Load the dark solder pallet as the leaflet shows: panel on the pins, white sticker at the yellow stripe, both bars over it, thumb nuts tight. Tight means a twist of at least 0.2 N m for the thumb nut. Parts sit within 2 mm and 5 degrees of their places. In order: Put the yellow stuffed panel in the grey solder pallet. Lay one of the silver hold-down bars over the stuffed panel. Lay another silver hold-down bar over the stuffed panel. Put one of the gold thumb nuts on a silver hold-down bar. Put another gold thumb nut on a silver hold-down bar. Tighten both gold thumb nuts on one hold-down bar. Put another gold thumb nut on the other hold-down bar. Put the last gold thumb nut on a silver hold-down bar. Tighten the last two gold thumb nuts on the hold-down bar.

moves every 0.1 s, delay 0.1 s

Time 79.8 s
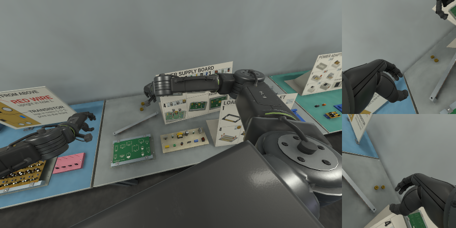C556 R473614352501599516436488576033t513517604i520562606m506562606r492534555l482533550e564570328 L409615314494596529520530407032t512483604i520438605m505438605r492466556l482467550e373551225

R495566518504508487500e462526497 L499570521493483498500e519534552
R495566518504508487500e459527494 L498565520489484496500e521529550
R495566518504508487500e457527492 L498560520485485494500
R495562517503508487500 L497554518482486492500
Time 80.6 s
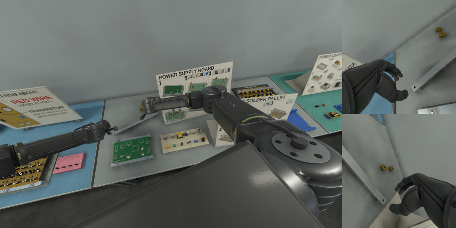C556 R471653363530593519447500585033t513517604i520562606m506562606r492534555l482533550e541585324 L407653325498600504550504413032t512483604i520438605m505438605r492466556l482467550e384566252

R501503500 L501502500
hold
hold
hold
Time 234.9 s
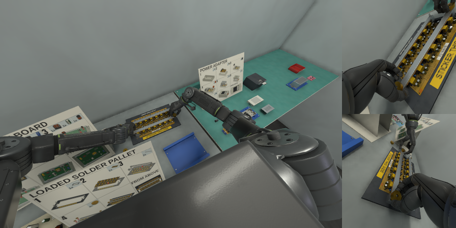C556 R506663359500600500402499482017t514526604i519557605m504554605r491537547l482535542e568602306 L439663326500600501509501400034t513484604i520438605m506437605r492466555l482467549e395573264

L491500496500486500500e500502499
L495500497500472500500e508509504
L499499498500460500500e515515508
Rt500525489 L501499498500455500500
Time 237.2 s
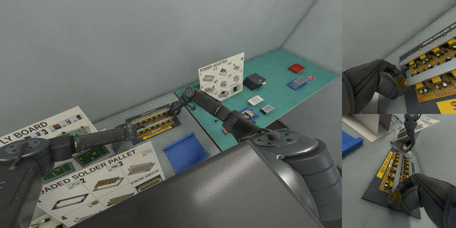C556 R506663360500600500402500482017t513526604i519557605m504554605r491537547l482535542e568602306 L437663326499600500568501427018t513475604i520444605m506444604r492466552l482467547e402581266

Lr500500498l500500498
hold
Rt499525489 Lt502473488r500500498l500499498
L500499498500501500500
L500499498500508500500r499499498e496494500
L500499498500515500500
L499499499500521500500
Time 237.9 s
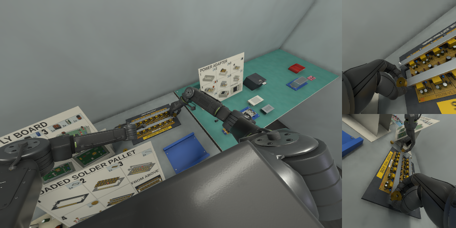C556 R506663360500600500402500482017t512526604i519557605m504554605r491537547l482535542e568602306 L437663326500600500567501426018t513475604i520444605m506444605r492466549l482466544e402580266

L499499499500524500500
L499499499500526500500r500499499l500499499
L500499499500525499500e488487495
L500499499500519499500t497473488m499512495r500499499
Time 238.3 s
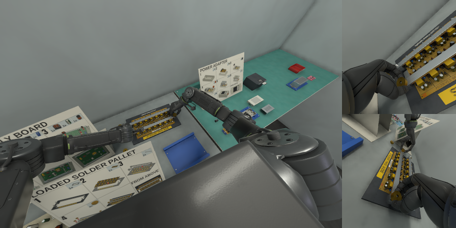C556 R506663360500600500402500482017t512526604i519557605m504554605r491537547l482535542e568602306 L436663326499600500551501414018t517475604i520444605m506446604r491465548l482466543e398578265

hold
Lt493473488
L500499499500502500500
hold
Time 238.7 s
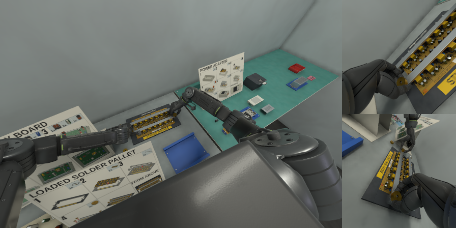C556 R506663360500600500402500482017t512526604i519556605m504553605r491537547l482535542e568602306 L436663326500600500534500406017t519475604i520444605m505447604r491464547l482465542e396575264

Lt491473488
Lt497480493i499511497m500508497
Lt497493498i500504499m500503499
Lt500501500i500499500m500499500
Lt499501500i500499500
Lt499501500i500498500m500498500
Lt499502500i500498500m500498500
Lt498506500i500495500m500494500r500501501l500501501
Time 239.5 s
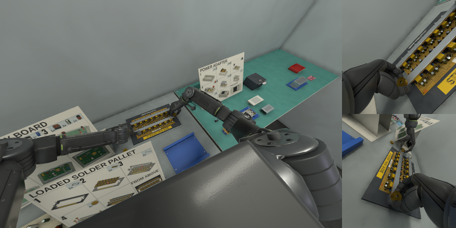C556 R506663360500600500402500482017t512526604i519556605m504553605r491537547l482535542e568602306 L436663326500600500533500406021t520477604i520442605m505445604r491464547l482465542e396575264

Lt495507500m500494500r500502503
Lt495505500i500498500r500501505l500502504
Lt496502500
Lt497500500r500500502l501501505
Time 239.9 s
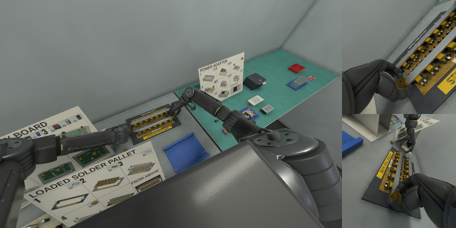C556 R506663360500600500402500482017t512526604i519556605m504553605r491537547l482535542e568602306 L436663326500600500533500406032t517483604i520438605m505439604r492466549l481466543e396575264

Lm501499500r500500502
Ll501500503
Lm501499500r500500502
Lr500500502l500500501
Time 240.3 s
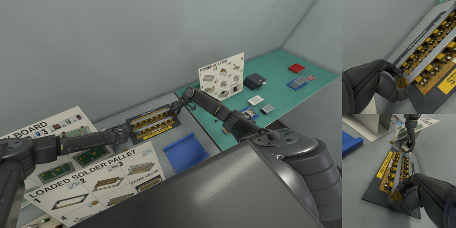C556 R506663360500600500402500482017t512526604i519556605m504553605r491537547l482535542e568602306 L436663326500600500533500406034t513484604i520438605m506437605r492466554l482467550e396575264

hold
Rt498525489m501490496
Rt498519493i499485495m500492497
Rt499507498i500495499m500497499 L502499499
Rt501500500i500501500m499500500 L504499500500496500500
Rt500499500i499502500m500501500 L504500500500478500500
Rt500499500i499502500m500502500 L503500500500456500500e524520512
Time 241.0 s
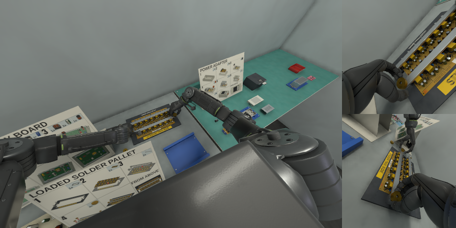C556 R506663360500600500402500482020t512524604i520558605m504554605r491537547l482535542e568602306 L437663326500600500535500406034t513484604i520438605m506437605r492466555l482467550e396575264

R499499498t500498500i499502500m500503500 L502500498500438500500e537517524
R499499497500503500500t500494500i500505500m500507500r500499501l500500501 L503500497499428500500e551497541
R499499497500516500500t500493500m501507500r500498504l500499503 L503500497499425501500e563477552
R500499497500532500500t500495500i501502500r500499503l501498505 L501498499500426502500e568469552
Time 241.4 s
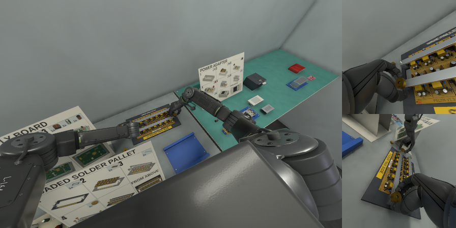C556 R506662359500600500401500483029t512520604i519562605m504560605r491536547l481535543e568602306 L438663326502600499583498444034t513484604i520438605m506437605r492466555l482467550e405579270

R501499497500544500500m501502500r500499505l501499503 L499496501500437503500e558474538
R502499497501550500500r500499504 L498494501501453503500e543483524
R500498497501552501500r500499504l500500501 L498495500500471502500e526492512
R498498497501552501500l500500501
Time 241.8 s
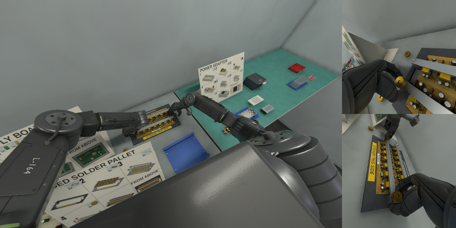C556 R506663359501600500404501527034t512516604i520563605m505563605r491534553l482533547e574604300 L437663325500600500600500504034t513484604i520438605m506437605r492466555l482467550e422571283

R496498498501546501500l500500501 L499499499500494500500
R496498498501537501500r500500501l500500501
R497499499501524501500l500500501 L500499499
Rl500500501
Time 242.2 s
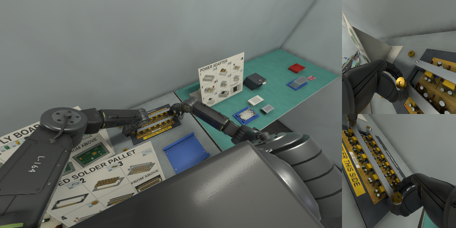C556 R505662359500600500424500565034t512516604i520563605m505563605r491534555l482533548e576609292 L437663326500600500599500512034t513484604i520438605m506437605r492466555l482467550e425570284

Rl501500501
Rl501500501
R500499499
Rl500500501
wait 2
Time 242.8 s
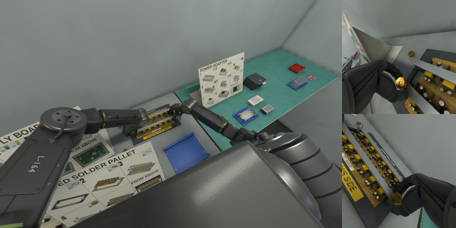C556 R505663359499600500432499573034t512516604i520563605m505563605r491534555l482533550e575611290 L437663326500600500599500512034t513484604i520438605m506437605r492466555l482467550e425570284

L499500498
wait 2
Rt500505500i500494500m500494500 L497500499t500495500i500505500m500505500
R499499499t500510500i500488500m500488500 L496499499t500490500i500511500m500510500
Rt500511501i500488500m500488500 L496499499t500489500i500511500m500511500
Rt500506501i500494500m500494500 Lt500498500i500501500m499500500
Rt501506498i499497499m500496498 Lt501487496i499503498m499502498r500500499l500500499
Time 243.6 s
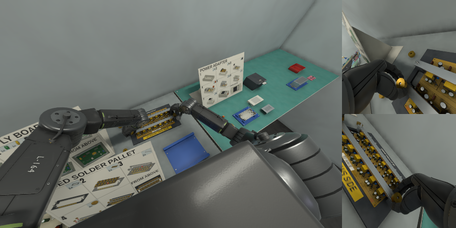C556 R505662359499600500432499573021t512521605i520554606m505555606r491534555l482533550e575611290 L436663326500600500599500512021t513479605i520445606m506445605r492466555l482467550e424570284

Rt502518493i498492496m500491495r500500498l501500498 Lt503475491i498509496m499507496r500500498l501500498
Rt503528488i498486494m500486492 Lt503470487i498512495m500511495
R499499499500501499500t503530487i498485494m500485492r500500497 Lt503472489i498512496r500500498l501500498
R499499499500508499500l501500498 Lt503471488i498514496m500512496r500500498l500500498
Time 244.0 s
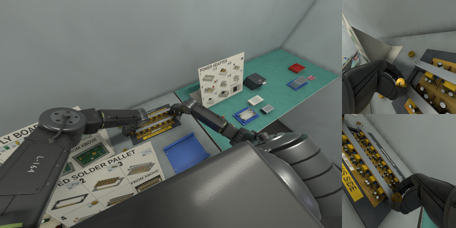C556 R505663359499600500432499573019t513522604i520553605m505554605r491534554l482533548e575611290 L436663326500600500599500512019t513477604i520446605m505445604r492466553l483467549e424570284

R499498499500515500500m499485493r500500498 Lr500500498
R500498499500522500500r500500498l500500498 Lr500500498l500500498
R500498499500525500500r500500498l500500498
R500498499501526500500t501521493i497490497m498488495r500500498 Lt504471487m499512495r500500498l500499498
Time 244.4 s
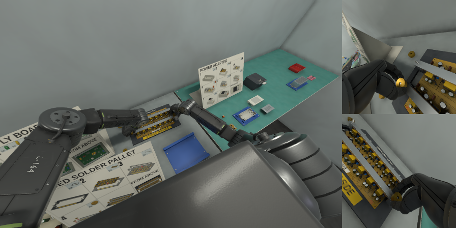C556 R505663359500600500441500581017t513523604i521552605m506555605r491534552l483533546e573613288 L436663326500600500599500512018t513477604i520446605m505446604r492466551l482467546e424570284

R500498499501525500500t502519493i497491497r500500498l500501498
R501499499501519500500t504522492i497490497m499486494r500501498 Lr500499498l500499498
Rt507525490i498489496m499484493r500501498
Rt508528488i498488495m499483492l500501499
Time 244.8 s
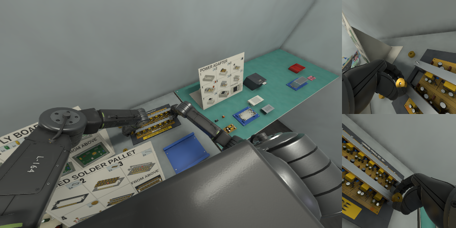C556 R505663359499600500464500593017t509524604i520551605m505555606r492534549l482534544e567618283 L437663326500600500599500512018t513477604i520446605m504446604r492466549l482466544e425570284

Rr500501499 Lr500499499l500499499
Rt509528488
Ri497489496r500501499
Rt507522492i498492497m499486494
Rt502508498i499497499m500495498
Rt500499500i500501500m500501500r500499500
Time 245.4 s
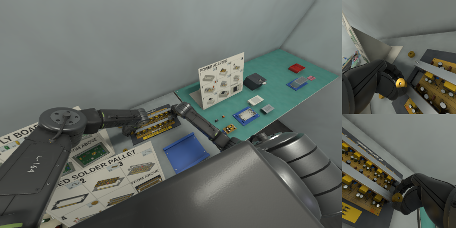C556 R505663359499600500468499595017t509524604i521551605m505556606r492535547l482535543e566618282 L437663326500600500599500512018t513477604i520446605m504446604r492464547l482465543e425570284

Rt500499500i500501500m500501500
Rt500499500i500501500m500502500
Rt500499500i500502500m500502500
Rt500495500i500506500m500505500r500500501l500500501
Rt502493500i500510500m500505500
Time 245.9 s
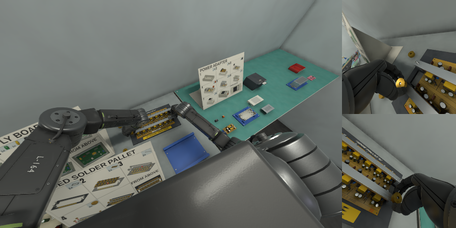C556 R505663359500600501468499595022t509521604i521554605m506558606r492535547l482535543e566618282 L436663326500600500599500512018t513477604i520446605m504446604r492464547l482465543e424570284

Rt503495500i499508500r500499505l500498504
Rt503498500i499504500r500499504l500499503
Rt502501500l501498503
Rr500500502l501499503
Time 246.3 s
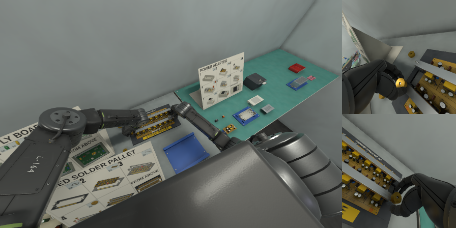C556 R505663359500600500468499595035t512515604i520563605m506563606r492534551l481533546e566618282 L436663326500600500599500512018t513476604i520446605m504446604r492464547l482465543e424570284

hold
Rr500500502
Rr500500502l500500501
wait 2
R499499499500492500500
R499499499500484500500 Li497514495
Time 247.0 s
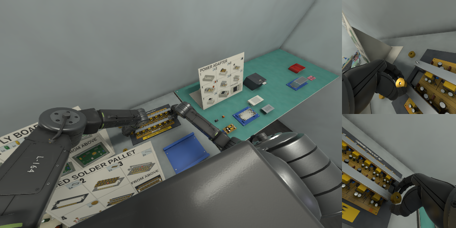C556 R505663359500600500468499595034t513516604i520563605m506563606r492533555l482532550e566618283 L436663326500600500599500512018t513476604i521446605m504446604r492464547l482465543e424570284

R500499499500474500500
R501499498500468500500
R500498498500467500500
R499499498500470500500
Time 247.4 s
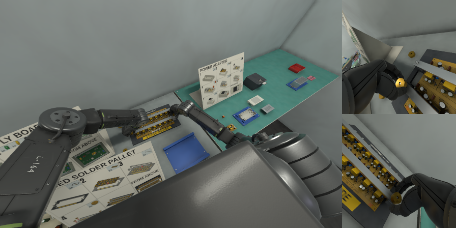C556 R505663359500600500444500583034t513516604i520563605m506563606r492533555l482532550e571615286 L436663326500600500599500512018t512476604i520446605m504446604r492464547l482465543e424570284

R499498499500479500500
hold
hold
R499499498t500502500i500498500m500496499
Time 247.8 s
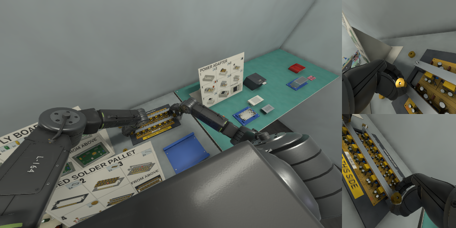C556 R505662359500600501428500569034t513516604i520563605m506563606r492533555l482532550e575610291 L436663326500600500599500512018t512476604i520446605m504446604r492464547l482465543e424570284

Rt500507500i500492500m500490499
Rt500511500i500488500m500487499
Rt500510500i500489500m500495500
Rt500498500i500495500m499501500
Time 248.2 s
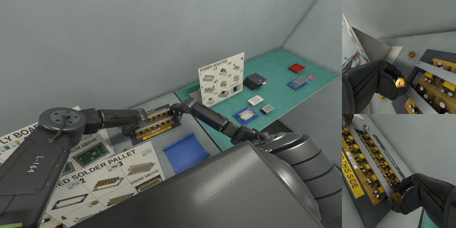C556 R505662358500600500427500568022t513521604i520556605m506556605r492533555l482532550e576610292 L436663326500600500599500512018t512476604i520446605m504446604r492464547l482465543e424570284

Rt501506498i499498499m499496498
Rt502519494i498492497m499489496r500501498l500501499
Rt502523492i498490496m500488495r500500497l501500498
R500499499l501500498
Rt503522493i498489497m500489496r500500498l501500498
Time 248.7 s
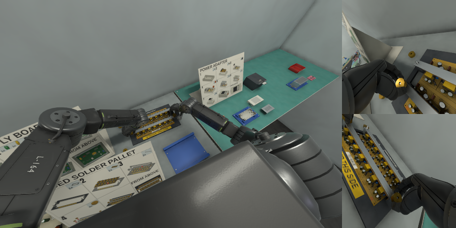C556 R505663358500600500427500568019t512522604i520553605m505554605r492534553l482533548e576610292 L436663326500600500599500512018t512476604i520446605m504446604r492464547l482465543e424570284

Rt503523493r500500498l500500498
Rt503523492i498489496r500500498l500500498
Rt503524492i498488496m499488495r500500498l500500498
Rt503524491i498488495r500500498
R499499499500502500500t503525491m499487495r500501498l500501498
R500499499500508500500i498487495
R500499499500516500500t504526490
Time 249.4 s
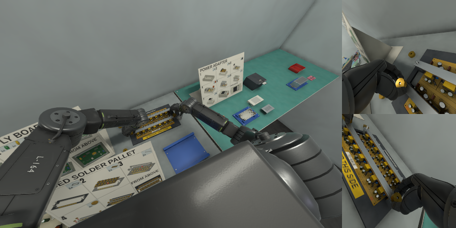C556 R505662359500600500427500568018t512522604i520553605m505554605r492534549l482533545e576610292 L436663326500600500599500512018t512476604i520446605m504446604r492464547l482465543e424570284

R500499498500522500500m500487494r499501499l500501499
R500499498500526500500t505528488i497486495m500486493
R499499499500527500500t507530488m499484493
R500499499500527500500r500501499
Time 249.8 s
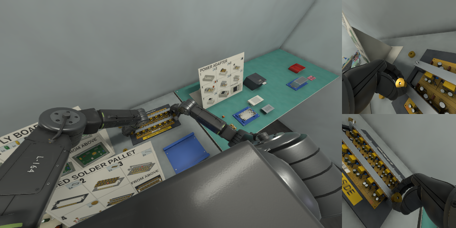C556 R505662358500600500441500581018t509523604i521552605m506554606r491535548l482534543e573613288 L436663326500600500599500512018t512476604i520446605m504446604r492464547l482465543e424570284

R500499500501527500500m499483492
R501499500501526499500
R502499500501520499500
hold
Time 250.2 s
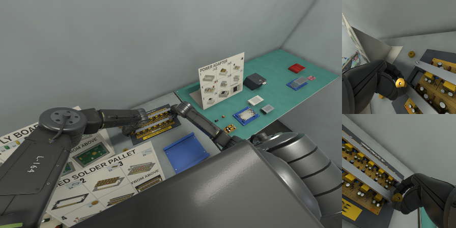C556 R504662358499600500466500594016t510524604i520550605m505555606r492536547l482535543e566618283 L437663326500600500599500512018t512476604i520446605m504446604r492464547l482465543e425570284

hold
R502499499t510528488i498490496m498481491
hold
hold
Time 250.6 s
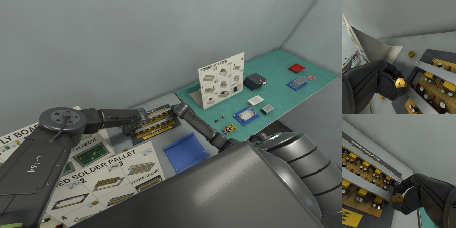C556 R504662358500600500475500597016t508524604i520550604m506556606r492536547l482535543e564619281 L437663326500600500599500512018t512476604i520446605m504446604r492464547l482465543e425570284

hold
Rt507520493i499493497m502487494
Rt502505499i500499499m501497499
Rt500499500i500501500m500501500
Rt500499500i499501500m499501500
Rt500498500i499502500m499501500
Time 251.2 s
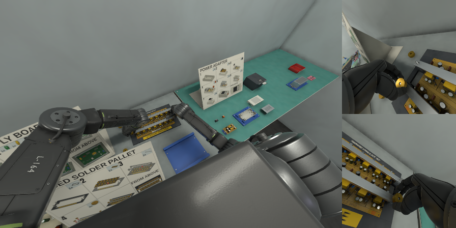C556 R504662358500600501476499597019t509523604i520551604m503557606r492536547l482535543e564619281 L437663326500600500599500512018t512476604i520446605m504446604r492464547l482465543e425570284

Rt500498500i500502500m499502500
Rt501494500i500508500m500506500r500500501l500500501
R500499499t502494500i500510500m502505499r500497503l501498502
Rt503496500i500509500m503503499r500498505l500499504
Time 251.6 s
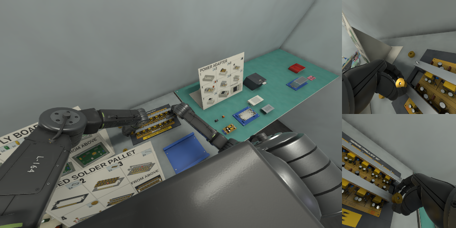C556 R505662358500600500476500597024t509520604i520554605m502559606r492536547l482535543e563619281 L436663326500600500599500512018t512476604i520446605m504446604r492464547l482465543e425570284

Ri500503500r500499503l500499503
Rr500500502
Rt501500500m501500500r500500502l500500501
Rl500500501 Lt504471488i498515494
Rr500500502l500500501
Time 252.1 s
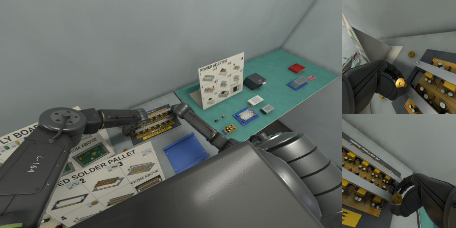C556 R505662358500600500476500597035t512515604i520563605m505563605r492534552l482533547e563619281 L436663326500600500599500512018t512476604i520446605m504446604r492464547l482465543e424570284

Rr500500502l500500501
Rl501500501
Rr500500502l501500501
R500499499500498500500r500500501l500500501
R501499499500491500500l500500501
R502499500500482500500l500500501
R502499499500474500500
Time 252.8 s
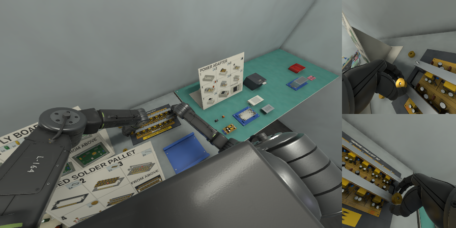C556 R505662358500600500475500597035t512515604i520563605m505563605r492533555l482533549e564619282 L436663326500600500599500512018t512477604i521447605m504446604r492464547l482465543e424570284

R502499499500470500500
R501499499500469500500
R500499500500473500500
R500499499500482501500
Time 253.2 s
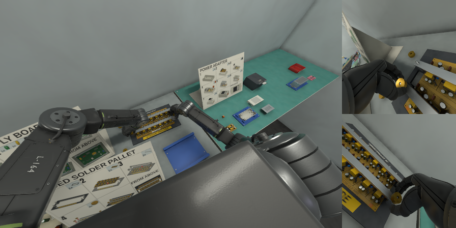C556 R505663359500600500451500587035t512515604i520563605m505563605r492533555l482533550e571615286 L436663326500600500599500512018t512477604i521447605m504446604r492464547l482465543e424570284

R500498499500490501500
hold
Rt500503500i500497500m500496500
R499499499t500509500i500492500m500491500
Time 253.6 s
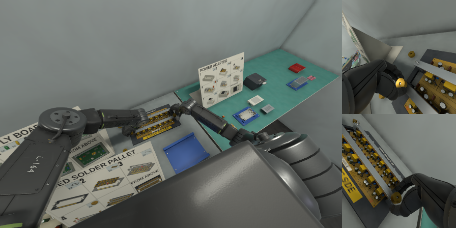C556 R505662359500600500435500576035t512515604i520563605m505563605r492533555l482533550e574612289 L436663326500600500599500512018t512477604i521447605m504446604r492464547l482465543e424570284

Rt500511500i500489500m500488500
Rt500510500i500490500m500495500
Rt501501500i499500500
Rt502517495i498494498m499492496r500500499l500500499
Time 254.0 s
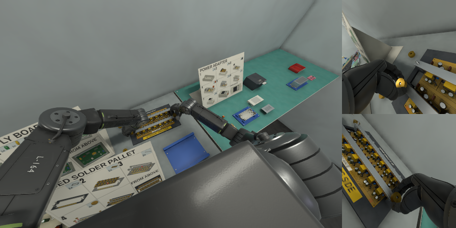C556 R505662359500600500434500575021t512521605i520555605m505555606r492533555l482533550e574612290 L436663326500600500599500512018t512477604i521447605m504446604r492464547l482465543e424570284

Rt504531486i498487494m499485492r500500497l500500498
Rt506538480i498482492m499481490l501500498
Rt506536481l501501498
Rt507536481i497480493m499480491r500500498l501501498
Rt507536481r500500498
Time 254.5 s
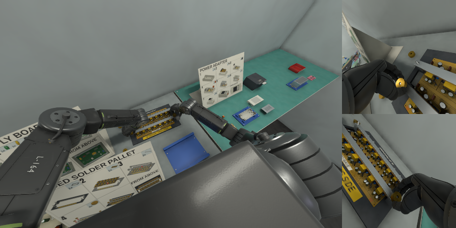C556 R505663359500600500434500575017t511524604i521554605m504553605r492533553l482533547e574612290 L436663326500600500599500512018t512477604i521447605m504446604r492464547l482465543e424570284

Rm498480490r500500498l500500498
hold
Rt507536481i494482492m495482490r500500498l500500498
R499499498500502500500t507535482i494483492m497483491r500500498
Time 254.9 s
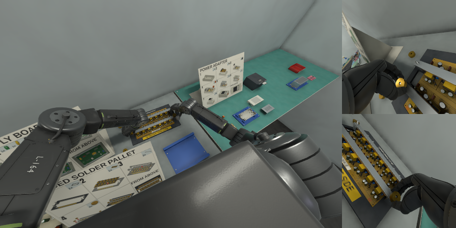C556 R505662359500600500435500576016t511524604i523553605m507552605r492533551l482534545e575612289 L436663326500600500599500512017t512476604i521446605m504446604r492464547l482465543e424570284

R499499498500509500500
R499499498500517500500t507534483i495483493r500501499l500501499
R499499498500523500500t508536482i495482493m496482491r500501499
R500499498500525500500t510537480i495482492m496481490l500501499
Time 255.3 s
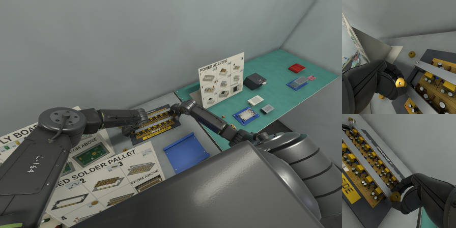C556 R505663359500600500440500580016t510524604i522553605m508553605r492534549l482534544e573613288 L436663326500600500599500512017t512476604i521446605m504446604r492464547l482465543e424570284

R500499499500526499500
R500499499500524499500t513536481r499501499
R501499499500518499500t516537480m497480489
R501498499
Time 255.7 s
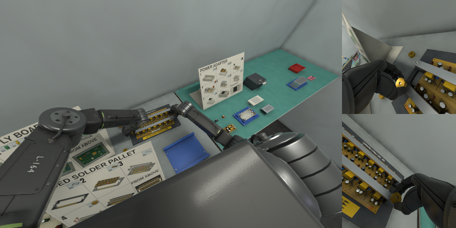C556 R505663359500600500462500593015t505525603i520552604m507553605r492535548l482535543e568617284 L436663326500600500599500512017t512476604i521446605m504446604r492464547l482465543e425570284

Li496516494m501513494
Rt519537480m497479489r500501500
hold
Rt520537479 Li499516494m500511495
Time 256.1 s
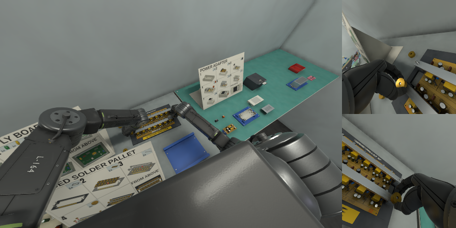C556 R505663359500600500470500595015t505525603i520552604m507553605r491535547l482535543e566619282 L436663326500600500599500512018t513477604i519446605m505446604r492464547l482465543e425570284

Rt515526490i498488496m497485493 Lt503476491i499512496m500508497r499499499
Rt504507499i499497499m499497499 Lt503479492i499511496m500507497
Rt499500500i500501500m500501500
Rt500499500i499502500m500501500 Lt502480493
R500499499t500499500i500502500m500502500
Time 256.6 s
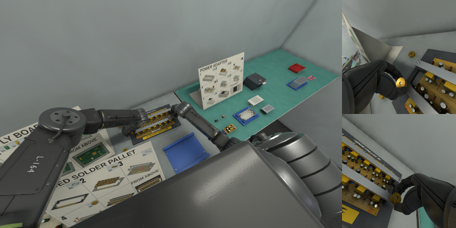C556 R505662359500600500471500596019t504522604i521553605m508555606r491536547l482535543e566619282 L436663326500600500599500512019t514477604i519445605m506445604r491464547l482465543e425570284

Rt501499500i500502500m500502500
Rt503494500i500507500m499506500r500500501l500500501
Rt507492500i499509500m499507499l500500503
Rt507494500m498505499r500498505l500499503
Rt505498501i499502501r500499503l501498504
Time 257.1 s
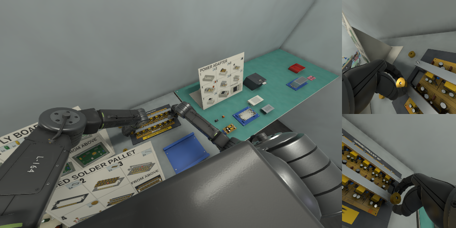C556 R505662359500600500471500596028t506519604i521559605m507559606r491536548l482535543e565619282 L436663326500600500599500512019t513477604i519445605m506445604r491464547l482465543e424570284

Rl500499503
Rt501501500i500499500r500499503
Rt501501500l500500501
Rl500500501
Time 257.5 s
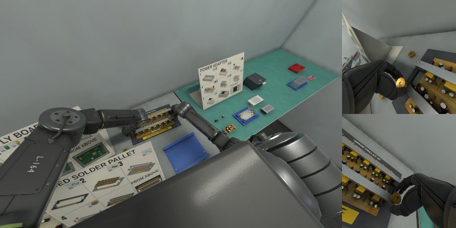C556 R505662359500600500471500596035t512515605i520563606m506563605r491534551l482534548e565619282 L436663326500600500599500512019t513477604i519445605m506445604r491464547l482465543e424570284

Rr500500502
hold
Rl501500501
Lt500486496i500507498m499505498
Lt500497500i500502500m500501500
Rl500499501 Lt500501500i500499500m500499500
Lt500501500i499499500m501499500
Lt500501500i499498500m500498500
Lt500502500i500498500m500497500
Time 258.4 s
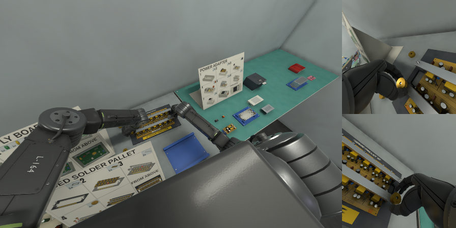C556 R505662359500600500471500596034t512516604i520563605m506563605r492533555l482533550e565619282 L436663326500600500599500513023t513479604i519443605m506444605r491464547l482465543e424570284

Lt500506500i500495500m500494500r500500501l500500501
Lt500505500i501496500m500495500r501503503l501502503
Li501497500r500501503l500501503
Lt500501500m499499501r500501505l501502503
